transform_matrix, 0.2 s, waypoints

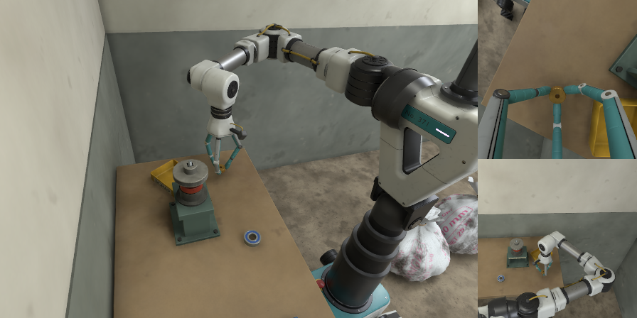R 398 -367 32, -1 0 -100, 100 -7 -1, 25, tips 0 -19 198, 17 10 198, -16 9 199. Camera 665 283 648, -35 -69 -63, -91 41 6
matrix: 0.069 0.998 -0.006 0.398 0.998 -0.069 0.001 -0.367 0.000 -0.006 -1.000 0.032; gripper: 0.025; thumb: 0.000 -0.019 0.198; index: 0.017 0.010 0.198; middle: -0.016 0.009 0.199

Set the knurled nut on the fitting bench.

matrix: 0.072 0.997 -0.003 0.398 0.997 -0.072 0.002 -0.367 0.001 -0.003 -1.000 0.015; gripper: 0.010; thumb: 0.000 -0.007 0.194; index: -0.003 -0.001 0.191; middle: 0.004 -0.001 0.191
